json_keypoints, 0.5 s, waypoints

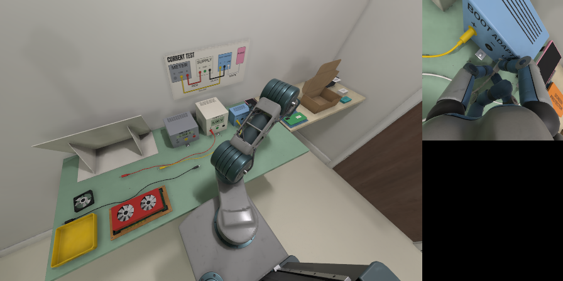R 521 -443 49, 55 3 -83, 0 -100 -4, 1, tips 0 -12 158, 29 0 158, 0 8 156, 24 0 99. Base. Head -28 51. Camera 5 128 736, 55 -29 -78, -46 -89 0
{"arm": {"points": [455.0, -447.4, 149.0, 521.0, -432.9, 49.2, 521.0, -453.9, 48.4], "thumb": [0.0, -12.0, 158.3], "index": [29.4, 0.0, 157.9], "middle": [0.0, 8.0, 155.9], "ring": [23.6, 0.0, 98.7]}, "base": [0.0, 0.0, 0.000], "head": [-0.482, 0.897]}

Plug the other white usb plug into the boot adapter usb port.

{"arm": {"points": [458.4, -446.3, 146.1, 529.0, -432.2, 49.5, 529.1, -452.7, 48.8], "thumb": [0.0, -4.2, 155.0], "index": [28.1, 0.0, 157.8], "middle": [0.0, -1.0, 151.2], "ring": [23.5, 0.0, 98.6]}, "base": [0.2, 0.0, 0.001], "head": [-0.480, 0.897]}
